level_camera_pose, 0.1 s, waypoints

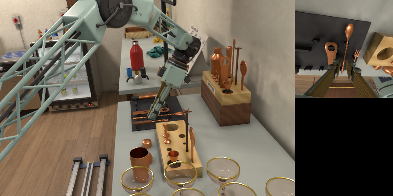R -21 573 1044, -49 86 -15, 9 -12 -99, 22. Camera 613, -4 43 90, 100 8 0
R495643511451586485509488401022

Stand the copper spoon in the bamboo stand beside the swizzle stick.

R495644511452586485508487401022
